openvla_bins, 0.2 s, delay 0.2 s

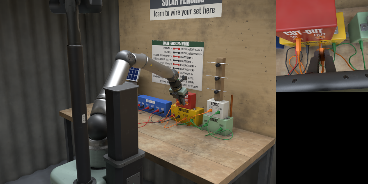R 288 71 1651, 37 76 54, 69 16 -71, 12. Base. Camera 630, -1 -97 -24

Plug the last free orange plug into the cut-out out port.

135 127 134 128 128 128 0 128 128 128
